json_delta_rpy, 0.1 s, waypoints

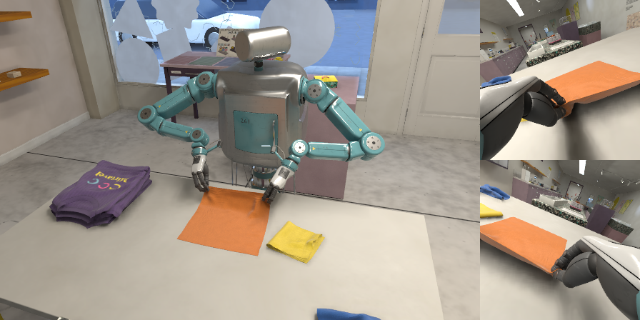R 406 -127 852, 17 37 -91, 98 -6 16, 0, tips 13 46 122, 21 51 124, 4 53 125. L 406 126 853, 15 -41 -90, -99 -7 -13, 0, tips 15 -51 120, 24 -56 125, 3 -54 124. Base. Camera 1458 420 1618, -82 -31 -48, -33 94 -4

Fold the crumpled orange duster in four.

{"right": {"position": {"x": 16.3, "y": 1.9, "z": 20.7}, "rotation": {"roll": 0.1, "pitch": 0.0, "yaw": -0.4}, "thumb": {"thumb_x": 5.9, "thumb_y": 26.4, "thumb_z": -14.4}, "index": {"index_x": -2.1, "index_y": -19.3, "index_z": -9.9}, "middle": {"middle_x": 0.6, "middle_y": -9.5, "middle_z": -5.1}}, "left": {"position": {"x": 13.6, "y": 1.9, "z": 20.8}, "thumb": {"thumb_x": 3.9, "thumb_y": -19.3, "thumb_z": -11.1}, "index": {"index_x": -4.8, "index_y": 22.1, "index_z": -11.1}, "middle": {"middle_x": 1.1, "middle_y": 8.8, "middle_z": -3.7}}, "base": {"forward": 0.1, "left": 0.2, "turn_left": 0.0}}
